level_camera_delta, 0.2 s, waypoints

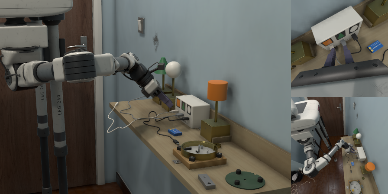R 97 441 1551, 70 71 5, 5 1 -100, 26. Base. Camera 518, 0 26 97, 100 -1 0

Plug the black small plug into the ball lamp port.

R500501471500519500500 B500500500
